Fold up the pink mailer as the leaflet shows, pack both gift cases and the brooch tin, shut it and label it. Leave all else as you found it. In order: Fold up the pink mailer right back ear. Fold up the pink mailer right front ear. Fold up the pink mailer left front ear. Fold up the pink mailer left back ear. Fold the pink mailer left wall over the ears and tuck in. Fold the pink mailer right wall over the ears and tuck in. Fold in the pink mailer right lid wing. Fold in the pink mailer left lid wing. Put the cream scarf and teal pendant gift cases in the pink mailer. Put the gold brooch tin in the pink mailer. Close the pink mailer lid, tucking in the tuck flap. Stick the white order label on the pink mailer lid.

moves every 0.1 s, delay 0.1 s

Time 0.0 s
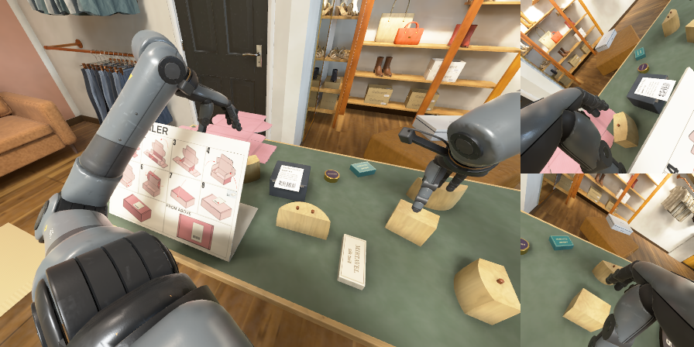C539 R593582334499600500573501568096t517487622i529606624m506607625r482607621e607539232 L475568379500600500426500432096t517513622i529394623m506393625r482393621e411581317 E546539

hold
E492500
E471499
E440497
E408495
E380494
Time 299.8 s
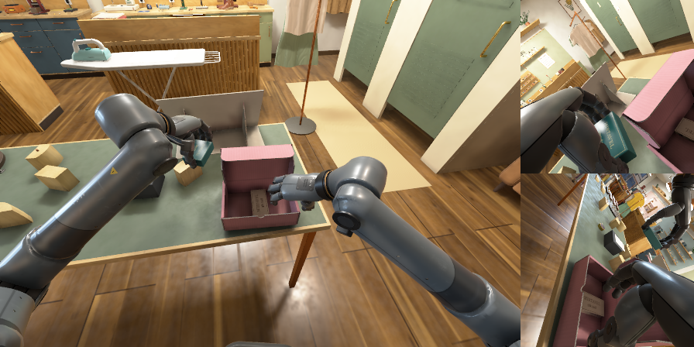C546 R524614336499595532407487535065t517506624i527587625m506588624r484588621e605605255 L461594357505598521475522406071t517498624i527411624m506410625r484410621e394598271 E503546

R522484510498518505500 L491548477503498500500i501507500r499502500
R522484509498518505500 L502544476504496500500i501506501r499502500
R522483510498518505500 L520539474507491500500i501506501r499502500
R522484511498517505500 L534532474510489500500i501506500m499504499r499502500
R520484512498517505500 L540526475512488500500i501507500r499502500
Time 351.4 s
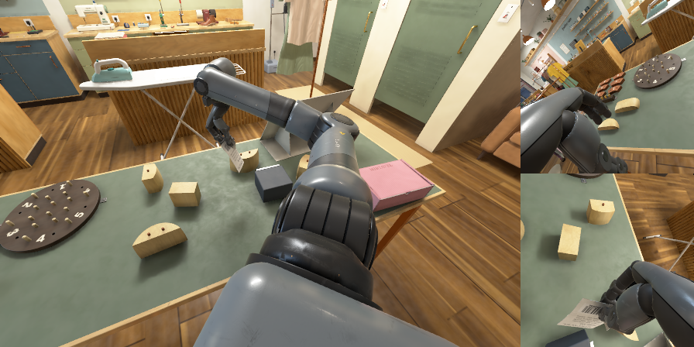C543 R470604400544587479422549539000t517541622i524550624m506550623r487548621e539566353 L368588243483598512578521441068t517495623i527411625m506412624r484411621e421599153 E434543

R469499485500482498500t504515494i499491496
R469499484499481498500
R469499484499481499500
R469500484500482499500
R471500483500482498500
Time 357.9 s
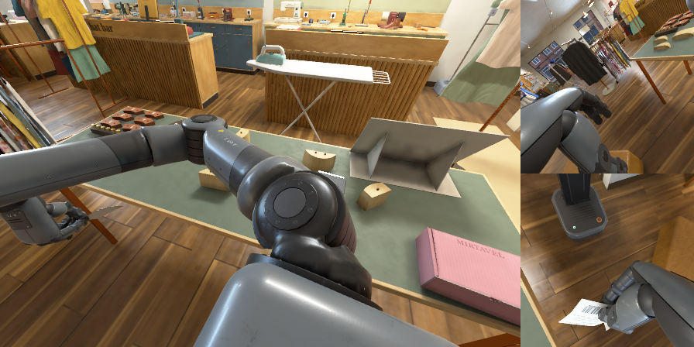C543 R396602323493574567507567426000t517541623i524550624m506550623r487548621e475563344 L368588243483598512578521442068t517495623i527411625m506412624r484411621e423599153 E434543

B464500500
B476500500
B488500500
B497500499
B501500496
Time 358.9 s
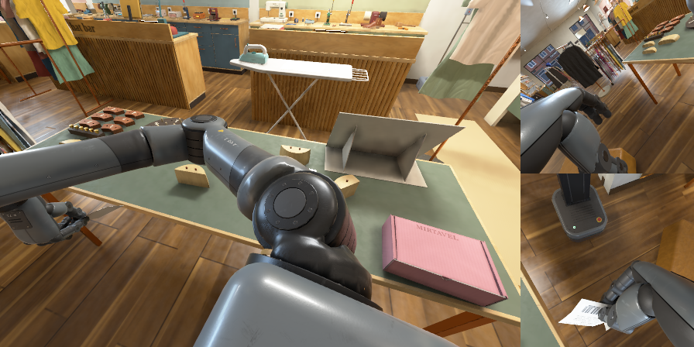C543 R396602323493574567507567426000t517541623i524550624m506550623r487548621e474563345 L368588243483598512578521441068t517495623i527411625m506412624r484411621e420599155 E434543

B500500461
L500500501 B500500457
R501500500 B500500452
B500500447
R501500501 B500500442
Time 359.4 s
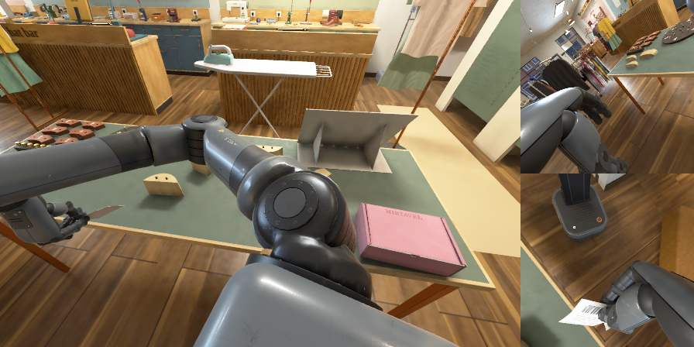C543 R396602323493574567507567426000t517541623i524550624m506550623r487548621e476563346 L368589243483598512578521441068t517495623i527411625m506412624r484411621e419599156 E434543

B500500438
B500500435
B500500432
B500500429
B500500424
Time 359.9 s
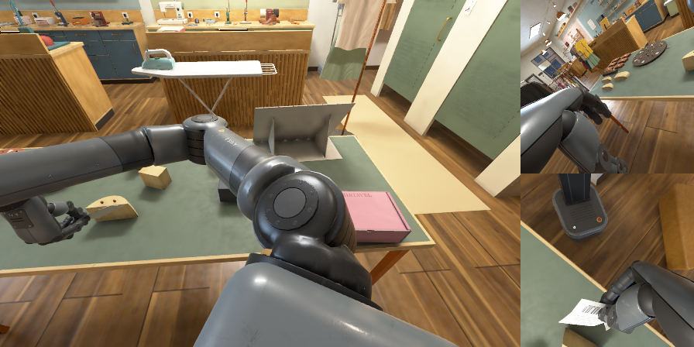C543 R396603323493574567507567426000t517541623i524550624m506550623r487548621e477563346 L368589243483598512578521441068t517495623i527411625m506412624r484411621e419599156 E434543

R501500500 L500500501 B500500421
B499500419
L501499501 B499500418
R501499500500501500500 B500500416
B500500415
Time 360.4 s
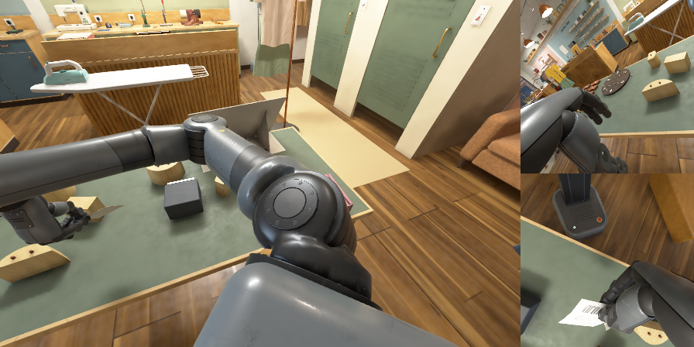C543 R397603323494574567507567426000t517541623i524550624m506550623r487548621e477563346 L368588243483598512578521441068t517495623i527411625m506412624r484411621e418599157 E434543

B500500414
B500500414
B500500414
B500500414
B500500415
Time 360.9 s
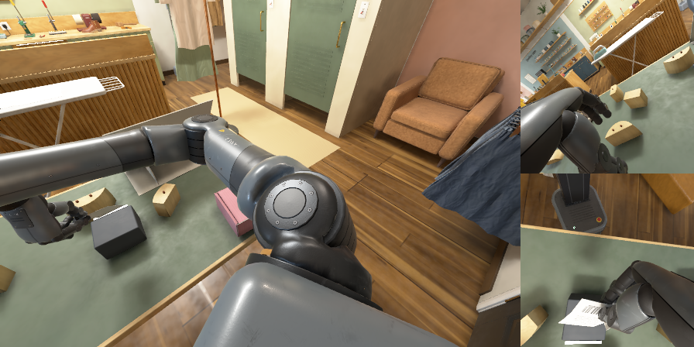C543 R397603323494574567506567426000t517541623i524550624m506550623r487548621e477563346 L368589243483598512578521441068t517495623i527411625m506412624r484411621e418599157 E434543

B500500416
B500500417
B500500420
B500500422
B500500424
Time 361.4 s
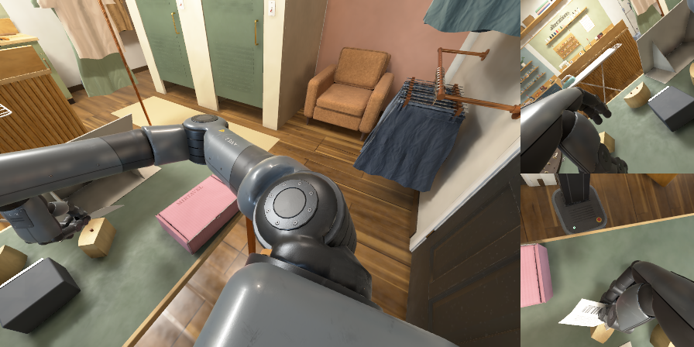C543 R397603323494574567506567426000t517541623i524550624m506550623r487548621e477563346 L368588243483598512578521441068t517495623i527411625m506412624r484411621e419599156 E434543

B500500428
B500500431
L500500499 B500500434
B500500439
R500500499 B500500443
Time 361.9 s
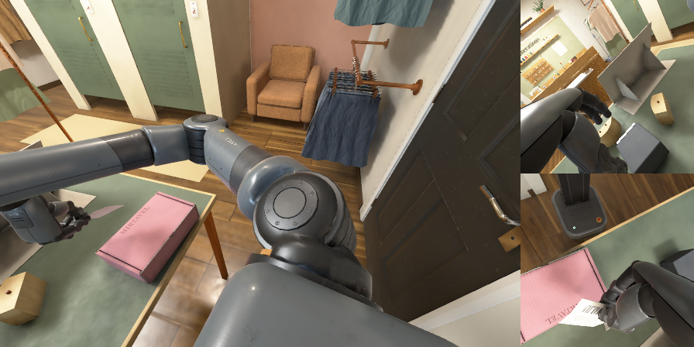C543 R397603323494574567506567426000t517541623i524550624m506550623r487548621e476563346 L368589243483598512578521441068t517495623i527411625m506412624r484411621e419599156 E434543

B500500448
B500500452
L500500499 B500500457
B500500462
B500500467
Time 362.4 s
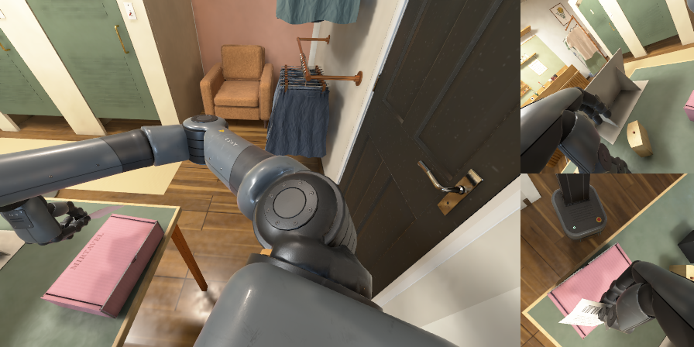C543 R396603323494574567506567426000t517541623i524550624m506550623r487548621e475563345 L368589243483598512578521441068t517495623i527411625m506412624r484411621e420599155 E434543

R499499499500499500500 B500500473
L500500499 B500500478
R500500499 B500500484
R500500499 L500500498 B500500489
B500500494
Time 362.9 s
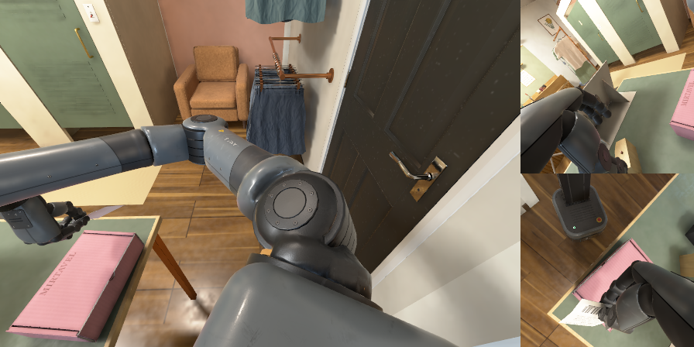C543 R396603323493574567507567426000t517541623i524550624m506550623r487548621e473563345 L368589243483598512578521441068t517495623i527411625m506412624r484411621e421599154 E434543

hold
hold
hold
E509501
E532503
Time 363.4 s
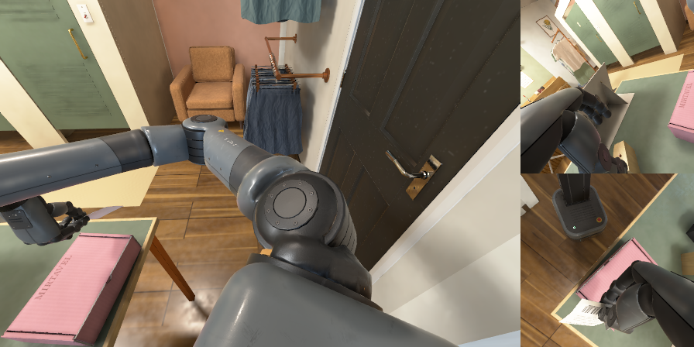C543 R396602323494574567507567426000t517541623i524550624m506550623r487548621e473563345 L368589243483598512578521441068t517495623i527411625m506412624r484411621e421599153 E434543

E564507
E597510
E623513
E636514
Ri499491496 E637514
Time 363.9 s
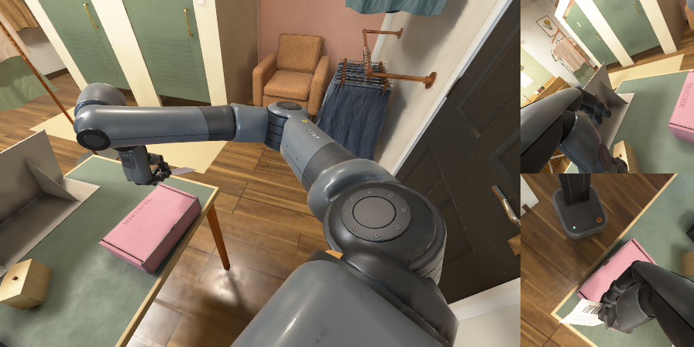C546 R455601362527574561470567432000t517541623i524550624m506550623r487548621e532562344 L391588307492598519539521410068t517495623i527411625m506412624r484411621e393598203 E463546

Rt503514494i499492496 E625513
Ri499491496m500494497 E600510
Rt502513494i499492497 E565507
Rt503513494i499492496
hold
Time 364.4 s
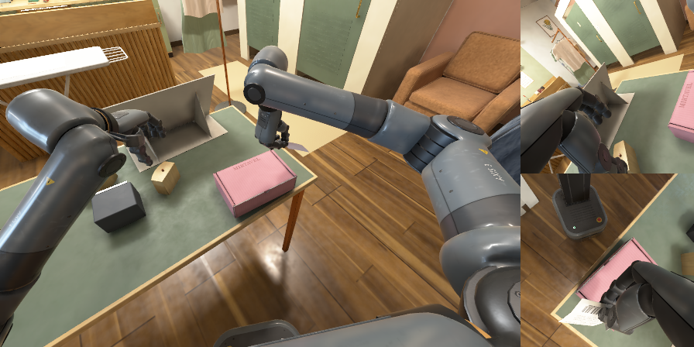C549 R521601369553574541441567455000t517540622i524550624m506549623r487548621e581561316 L439587350501598521492521402068t517495623i527411625m506412624r484411621e392597258 E492549

hold
R501500500t502513494i499493497
hold
Rt502512494i499494497
Rt503513495i499493497 L501500500t500497500m500501500
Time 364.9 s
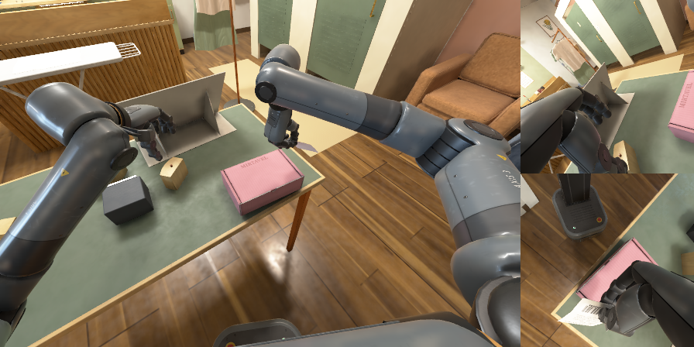C550 R525601368554574540440567456000t517540622i524550623m506549623r487548621e584561314 L442587352502598521490521403068t517495623i527411625m506412624r484411621e392597261 E493549

R497500499501494500500 L506504502498504501500t500493500i499506500m500505500r501506500
R494501498502486499500t503514495 L514510504496509501500i499510500r501510500
R494502497503482499500i499492497 L519514506494512501500t500494500i500504500m500505500r500504500
R493502497504481499500 L520515507494512502500t500495500i500505499m500505500r500505500
R494502498504482499500t503515495 L520514506494512502500i500503499m500505500
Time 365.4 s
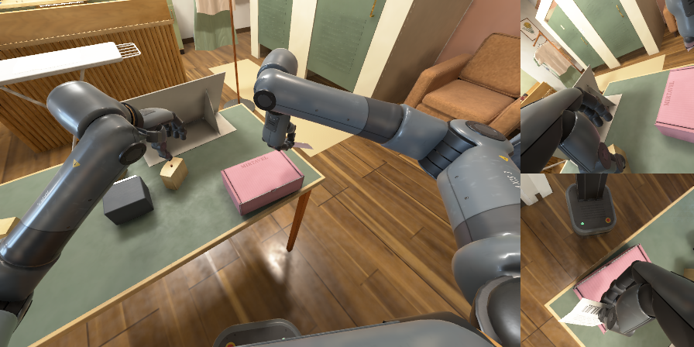C550 R522601368543571555453570446000t517540622i524550624m506549623r487548621e585561313 L449592354502599512474513404052t517487623i527419625m506418624r484419621e394596265 E493549

R494503497503482499500i499493497 L520514506494512501500t500497500i500503500m500501500
R494504497503481499500i499492496 L520514506494512501500t500501500i500500501m500500501
R494505497503481499500 L520514506494512502500t500498500i500501500m500501500
R494505497503482499500 L520514507495512502500t500492500i500505500m500503500
R495505497504481499500 L520514507495512501500t499500500i500499500m500501500
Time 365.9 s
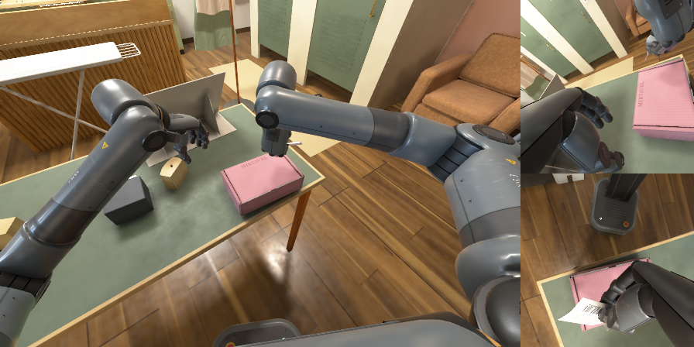C550 R518603367522567571475574438000t517540622i524550624m506549623r487548621e588562311 L460600356500600501452501412044t517483623i526423625m506421624r485422621e399595273 E493549

R495505497504481500500 L519514506494512501500t500502500i500498500
R495506497503481499500 L520515506494513501500i500498500
R495506497503482499500 L520514506494512502500
R494506497503482499500 L520515507494512502500
R495506497504481499500 L521516508495512501500
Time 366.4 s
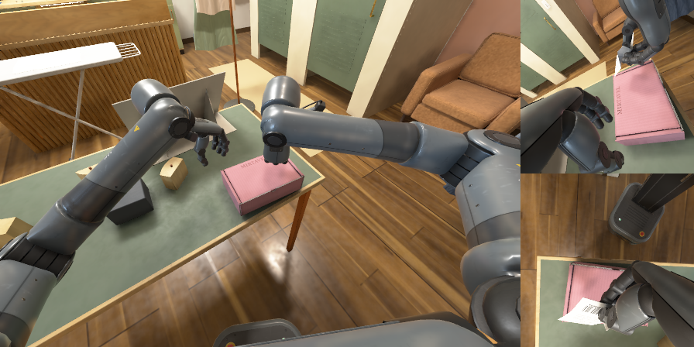C550 R514606366496561579499579439000t517540622i524550624m506549623r487548621e593563308 L471608359495599490433489426047t517485623i526422625m506421625r485422621e406592282 E493549

R495507496503481499500 L522518509497511501500
R496507497503482499500 L524520510498510500500
R497508498504482499500 L527523512499509500500
R497514498503485500500 L527525514500509500500
R497522499501490500500 L527525514501509500500
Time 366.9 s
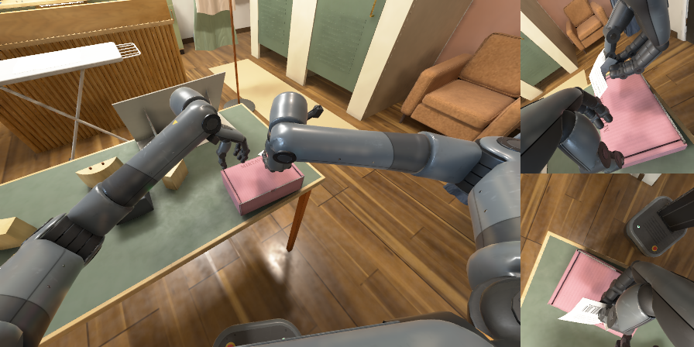C550 R511611365470556577519583447000t517540622i524550624m506549623r487548621e597564305 L485620365491599487420485441047t517485623i526422625m506421625r485422621e417592290 E493549

R497527499501495500500 L519518510501506499500
R499527499 L507506504
R500525497 L501500500
R501522496 L499499499501500500500
R502520496
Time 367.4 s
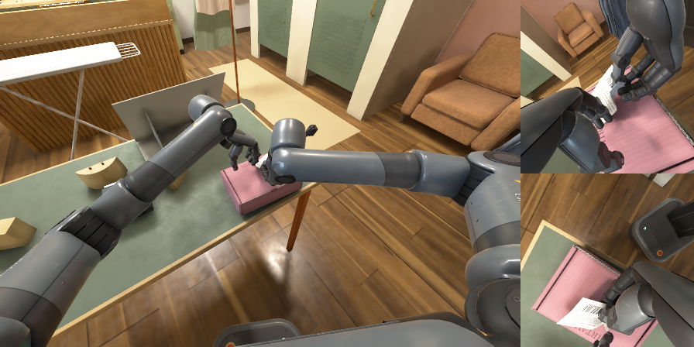C550 R510625364467556576522583449000t517540622i524550624m506549623r487548621e597570303 L490625368491599488417486446047t517485623i526422625m506421625r485422621e421592292 E493549

R502519496
R501512497
hold
R500500499
hold
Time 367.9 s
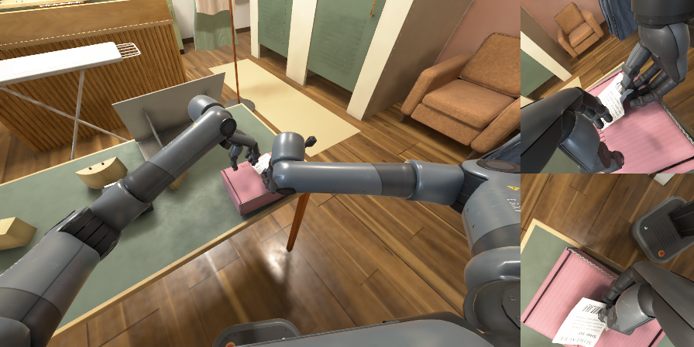C550 R511630362467556576522583449000t517540622i524550624m506549623r487548621e597572302 L490625368491599488417486446047t517485623i526422625m506421625r485422621e421592292 E493549

hold
Ri499491496m500494496
hold
R501500501 L501499499
hold
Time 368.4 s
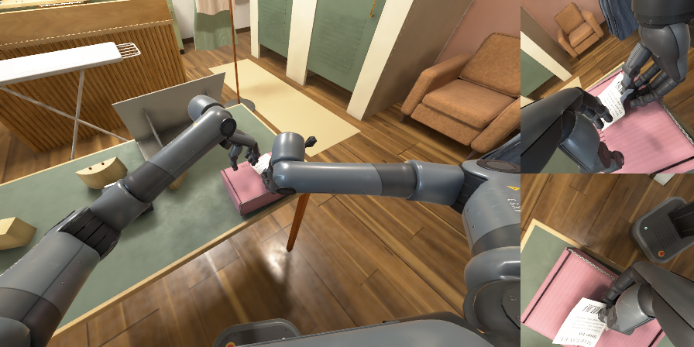C550 R511630363467556576522583449000t517540622i524550624m506549623r487548621e598572302 L490625368491599488417486446047t517485623i526422625m506421625r485422621e421592292 E493549

R501500500
hold
hold
R499499499500502500500 L515505508500496500500
R499499499500503500500 L528511514500493500500
R499500499500504500500 L525515512500495500500
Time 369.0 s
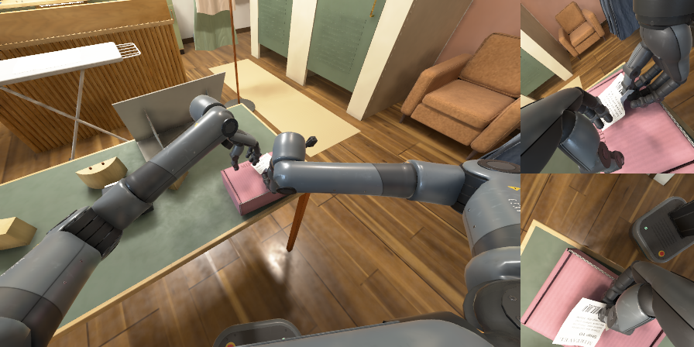C550 R511630362468556577521583448000t517540622i524550624m506549623r487548621e598573302 L495626370492599488419486442047t517485623i526422625m506421625r485422621e426591294 E493549

R500501499500504500500 L515517507
L506515503
L501514500
L500513499
L500513499
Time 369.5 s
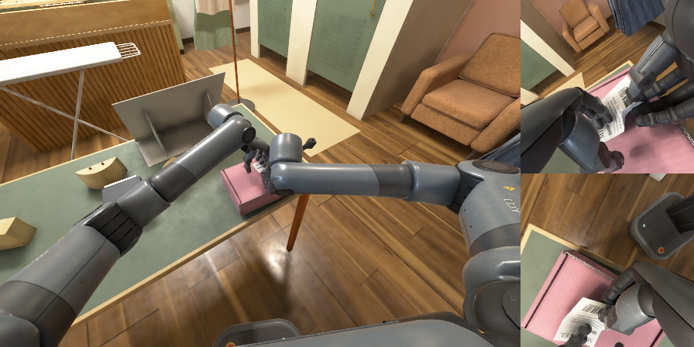C550 R511630362472556578519583448000t517540622i524550624m506549623r487548621e597573303 L500633373493599488421487440046t517485623i526424624m506421625r485422621e430593295 E493549

Rt503516494i499490496 L500513499i500497501
Rt502513495i499491496m500495497 Li500495501
Rt501504499i500497499m500498499 Li501494501
Rt500499500i500500499m500501500r500501500 L499512498i501492501
Rt500498500i500501500m500501500r500502500 Lm500497501
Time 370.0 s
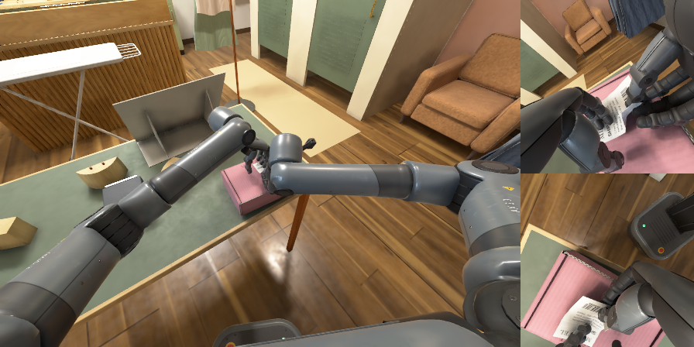C549 R511630362472556578519583448000t517540623i524551624m506549623r487548621e597573303 L500634374494599489421489440044t517485623i526426624m506423624r485422621e430593295 E493549

Rt500498500i500502500m500502500r500503500 Li501491502
Rt500497500i500502500m500502500r500503500 Li501490502m500496502
Rt500494500i501508500m500508500r499507500 Li501489502
Rt500493501i501511500m500512501r499513501 Li501488501
Ri501510499m500511500r499510500 Li501487501m500496501
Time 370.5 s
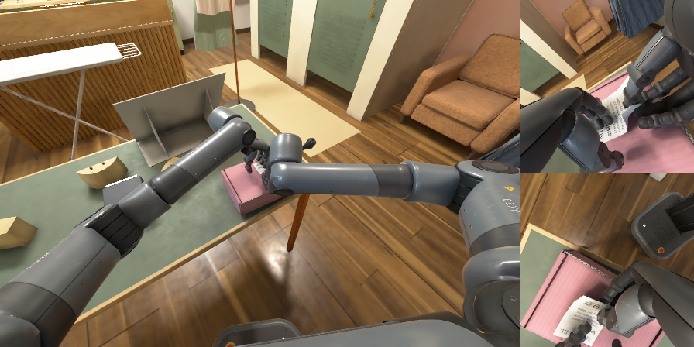C549 R511630363472555578519583448007t517535623i525559625m506557624r487554621e597573303 L501634374494599490421489440044t517485623i526426625m506423624r485422621e430593295 E493549

Ri501506499m500508500r499507500 Li501486501
Lm500496502
Rt500499500m500499501 Li501485501
Ri500499500m500498501 Li501484500
Ri500498501m500497501
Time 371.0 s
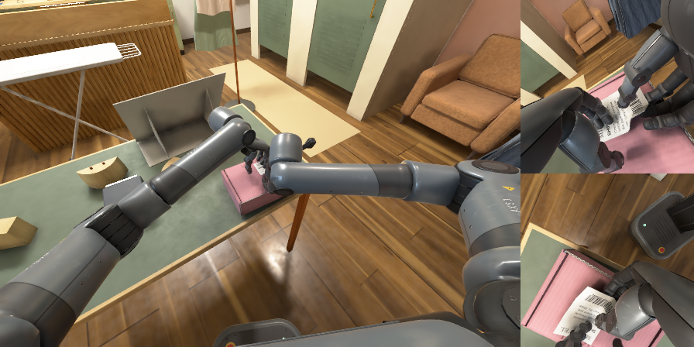C549 R511630363471555578519583448019t517531624i525568624m506566625r486564621e597573303 L501634373494599490421489440045t517485623i526425625m506421624r485422621e430593295 E493549

Ri500497501m500498500 Li502483500
Ri500497500
Li502483500
Rt500496500i500502499m500504499r500504500
R500500500t500493500i501506500m500506500r499506500 L499512499m500497502
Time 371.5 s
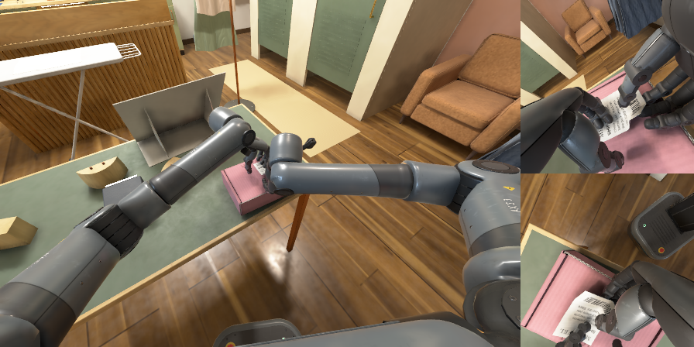C549 R511630363472555578519583448017t517530624i525565625m506564625r486564621e597573303 L500634374494599490421489440046t517485623i526424625m506421624r485422621e430593295 E493549

R500499500i501506500 Li502483500
R500499500i500505500 Li502483500m500498502
R501499500 L499513500i502482500
R501499500
R501499498i500500499 Lm500499502
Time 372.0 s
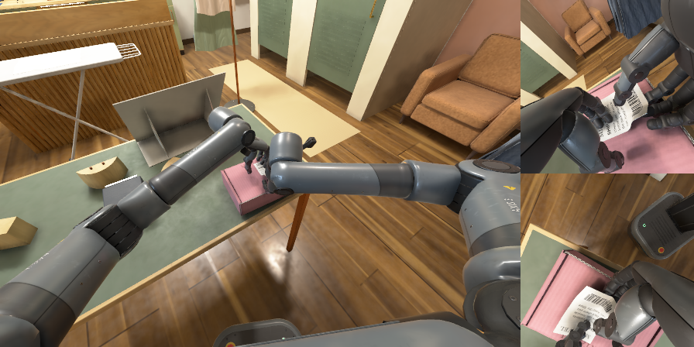C549 R511629363472555578519583448030t517524624i526572625m506570625r485570621e597573303 L500634374494599490420489440049t517485623i527419625m506421625r485422621e430593295 E493549

R502499495i500499499 Li501492499
R504500491i500499499 Li500495499
R506501487i500499499 Li500498499
R507500486i500498500 Li500502500m500495502
R506499488 Li499506500m500493502
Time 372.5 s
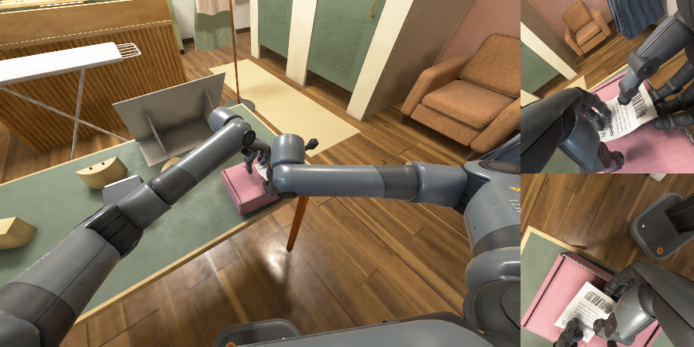C550 R512629359471555578519584448030t517524624i526571624m506570625r485570621e599572301 L501634373494599490420490440052t517485623i528409624m506425624r485422621e430593295 E493549

R506497489 Li499508501m500492502
R506493485 Li499510501
R507490484 Li499512501m500491503
R504494491 Li499514500m500490502
Li499516500
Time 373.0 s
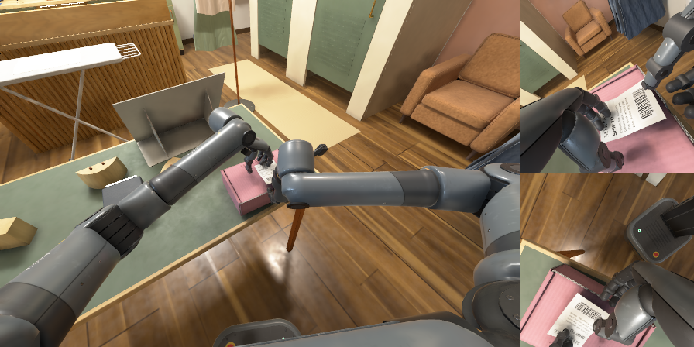C549 R515625350471555578519583448029t517524624i526569625m506570625r485570621e604570298 L501634374494599490421490440050t517485623i527413625m506425624r485422621e430593295 E493549

R500502502 Li499512499m500490502
Li499508500m500490503
Lm500489503
Li500496501m500489504
Li501494500m500489504
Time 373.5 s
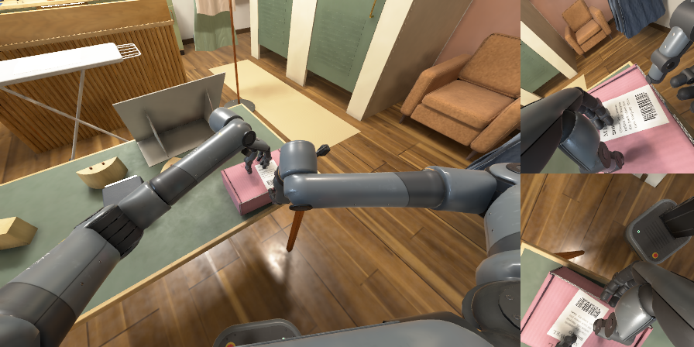C549 R515625350472555578519583448029t517524624i526569625m506570625r485570621e604570298 L500634374493599490421489440043t517485623i526428625m506423623r485422621e430593295 E493549

R501501504497503501500t500495500i500505500m500505500r500505500 Li501493500m500489504
R503500509492509502500t500491500i501509500m500509500r499509500 Lm500489504
R506499513489513504500 L498512500i500496500m500488504
R506499514488514505500
R506500514488514505500
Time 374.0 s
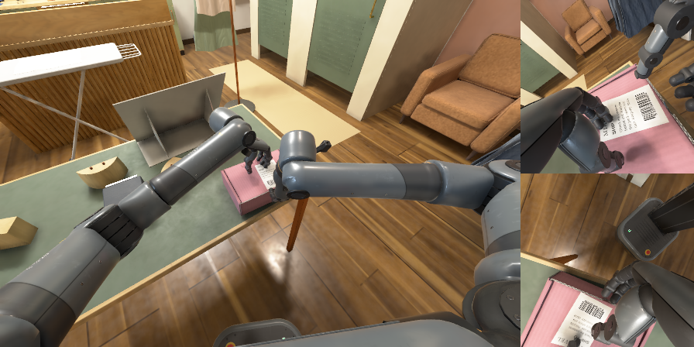C549 R518624353480563575507577437045t517516624i526578625m506578625r485578621e603569300 L501634374493599490421489440047t517485623i526421625m506423624r485422621e430593295 E493549

R506500515487514505500 L498512500i500499500
R507500515487514504500 Lm500487504
R507500514488514504500
R507500514488514505500 Li500501500
R507499515488514505500 Lm500486504
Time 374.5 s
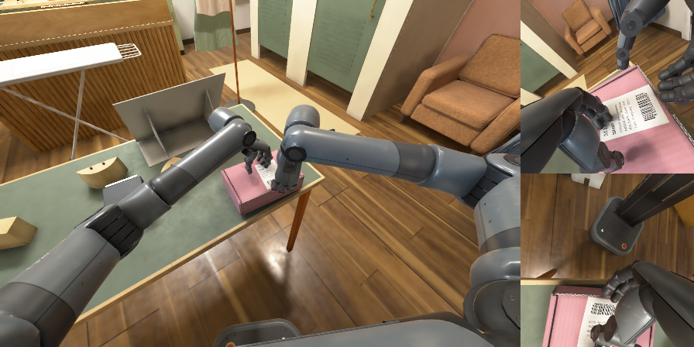C549 R521624359492578562481560422047t517515624i526578625m506578625r485579621e600569302 L501634374493599490421489440047t517485623i527420625m506423624r485422621e430593295 E493549

R507500515488513505500
R506500515488513505500 Li500501500
R507501515488514504500 Lm500485504
R507502515488514504500
R507503515488514505500
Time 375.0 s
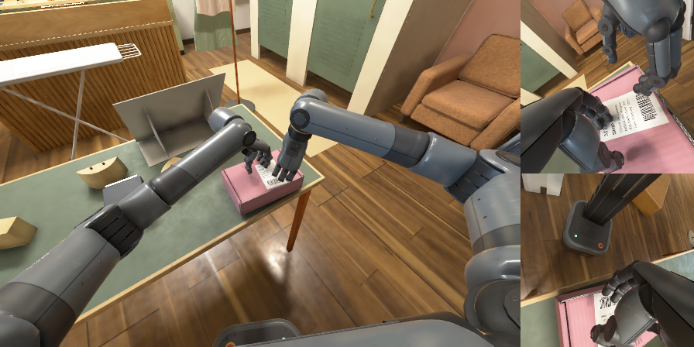C549 R525624365498590544456538419047t517515624i526578625m506578625r485579621e596569305 L501634374493599491421489440046t517485623i526421625m506423624r485422621e430593295 E493549

R507503515488514505500 Lm500484504
R507504515488514504500
R508504515488514504500
R508505515487514505500
R508505516488514505500 Lm500483503
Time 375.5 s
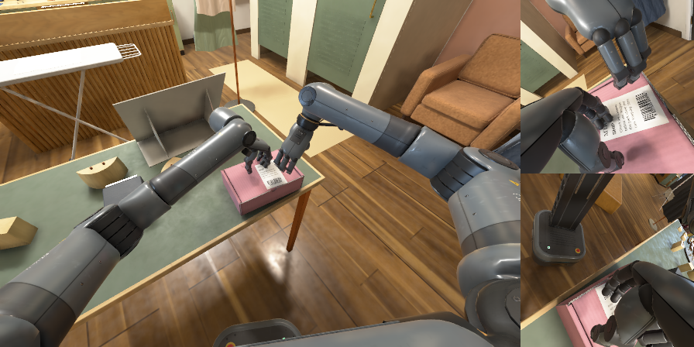C549 R530625371498597522432515428047t517515624i526578625m506578625r485579621e591571308 L501634374493599491421489440047t517485623i526421625m506423625r485422621e430593295 E493549

R508505515488513504500 L498513500
R508504515488513504500
R508504515488514505500 Lm500483503
R508505515488514505500 Lm500483503
R508507514489513504500
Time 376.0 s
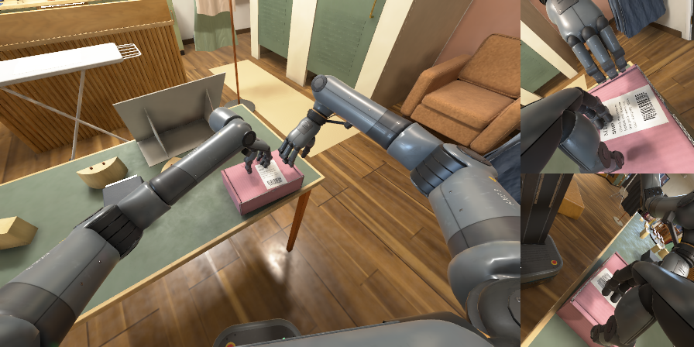C549 R534627378492600500415493447047t517515624i526578625m506578625r485579621e583572312 L501634374493599491421489440047t517485623i526421625m506422625r485422621e430593295 E493549

R506509513490512503500
R503514509492509502500
R498519505496505501500 Lm500482503
R496522501
R496524500500500500500e494505500
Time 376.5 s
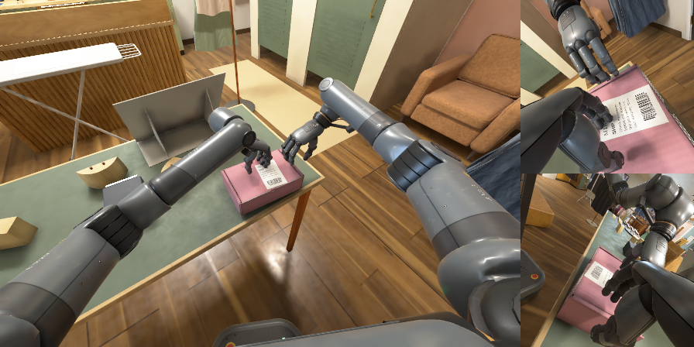C549 R535633381486598488409483463047t517515624i526578625m506578625r485579621e575574315 L501634373493599491421489440047t517485623i526421625m506422625r485422621e430593295 E493549

R496520500 L498513502
R498514502 L496513504
Rm500503502 L496513507
Rm500504503 L495513510
Rm500505503 L494513510
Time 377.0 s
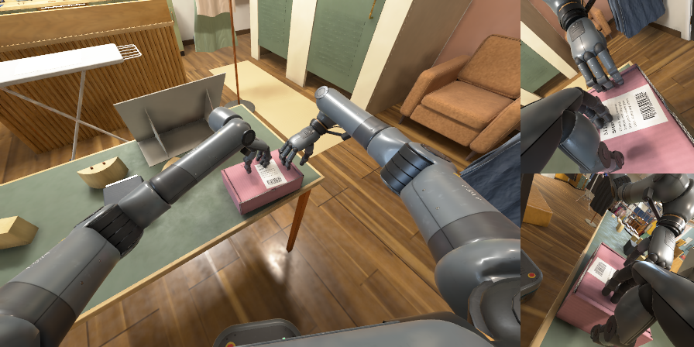C549 R533637381484598490409481463046t517515624i526578625m506576622r485579621e574574316 L500634375493599490421489440047t517485623i526421625m506421625r485422621e431593297 E493549

Rm500505504
R501512502m500505504 Lm500485502
hold
R501512502m500506505 Lm500487502
Rm500507505 L496511505
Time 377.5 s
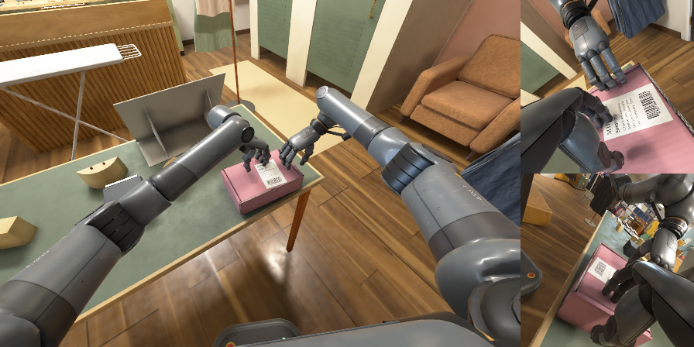C549 R533636381484598490409481463046t517515624i526578625m506576623r485579621e574574316 L499634376494599490420489440049t517485623i526421625m506419625r485422621e431592297 E493549

Rm500508505 L496508505m500488503
L500505504497495502500m500489503
Rm500508504 L508506503497488501500m500491502
Rm500509504 L516507501498483501500m500493501
L520507500498481501500m500494501
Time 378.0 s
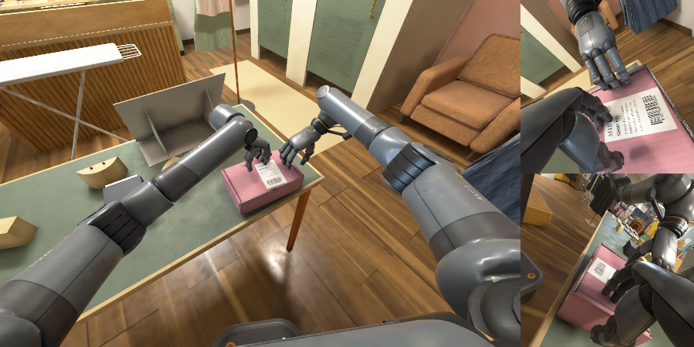C549 R533636381484598489409481462046t517515624i526578625m506576624r485579621e575574315 L502633376494599488430488429050t517485623i526421625m506417626r485422621e433593296 E493549

L520507496498481500500m500495501
Rm500510504 L517507490498481500500m500496501
L515508484498481500500m500498501
L514507481498481501500m500500501e502508494
Rm500510504 L514507478497484501500m500503500e498503496
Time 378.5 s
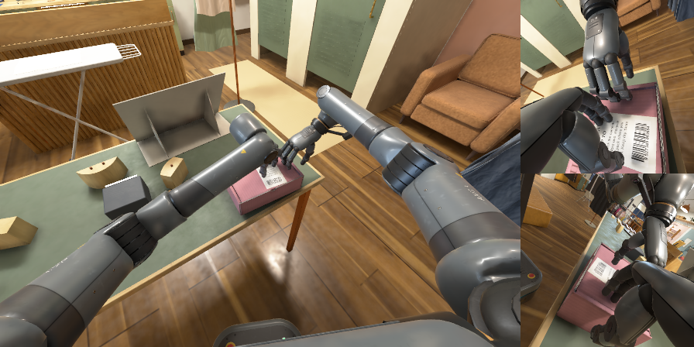C549 R533636381483598489409480462047t517515624i526578625m506577624r485579621e574574315 L512633369499599487460488409051t517485623i526421625m506413626r485422621e436598293 E493549

L512507477497489500500m500505500e498505495
Rm500510505 L510507476498494500500m500506499
Rm500510505 L508506478m500505499
L502505487m500504499
Rm500511504 L490504505m500503500
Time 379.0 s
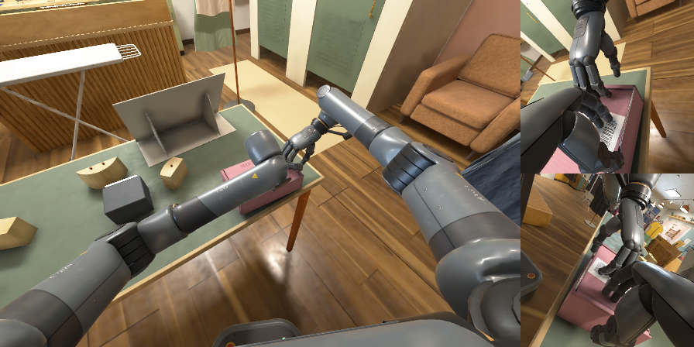C549 R533636381483598489409480463047t517515624i526578625m506578625r485579621e574574315 L516634357501599487470488405048t517485623i526421625m506420625r485422621e435602290 E493549

L481503518
L477503522
Rm500511503 L477503522
L479503520m500498501
L486503511m500497501
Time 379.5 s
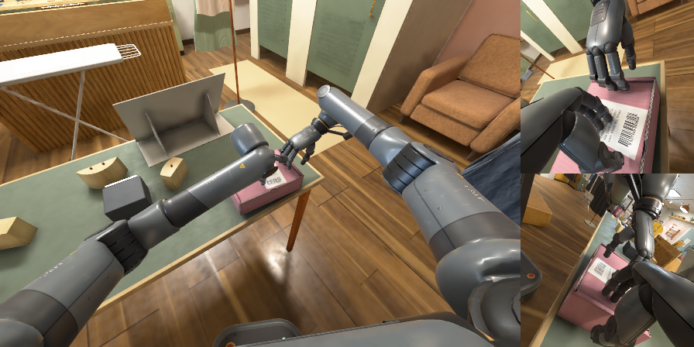C549 R533636381483598489409480463047t517515624i526578625m506578625r485579621e574574315 L506634366501599486470487406046t517485623i526422625m506425624r485422621e431599291 E493549

L498504493m500496501
L507504480m500496501
L511505475
L510504475
L507504474
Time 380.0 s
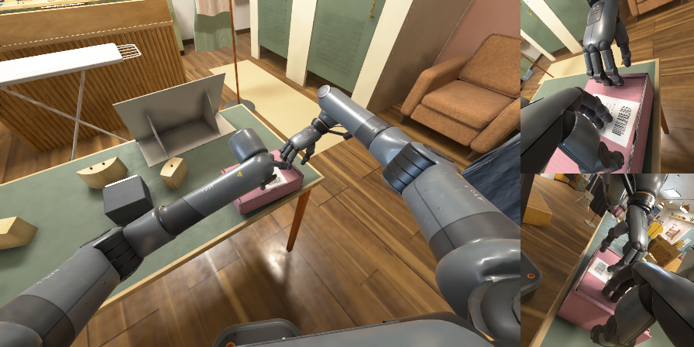C549 R533636381483598489409480463047t517515624i526578625m506579625r485579621e574574315 L508634356501599487470487405048t517485623i526422625m506421625r485422621e429603287 E493549

R499505502 L508504482
R504487504 L514504500
R508469506 L516506510
R513457507m500495498 L511510506
R514456505m500491497 L506512499e501499501
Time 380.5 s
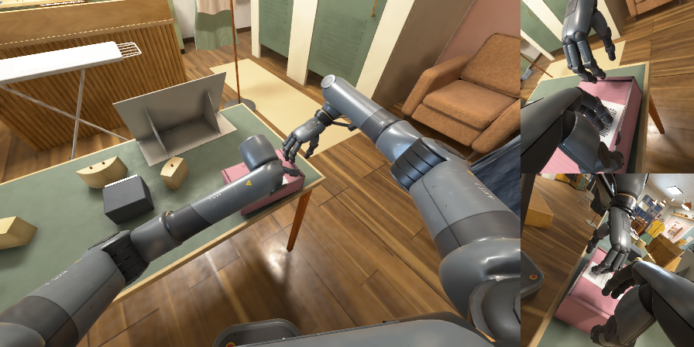C550 R537624381486598489409482463052t517515623i526578625m506587627r485579621e578569314 L514634354501599487470487405043t517485623i526425624m506426623r485423621e433604286 E493549

R513456506m500492497 L504512497i500496501m500493502r500499500
R513458508 Li500495501m500492502r500499500
R513458509m500498499e500476503 L502512499497501500500r500499500
R511467507m500499500 Li501494501m500491503r500498500
R505483504 Lm500490503
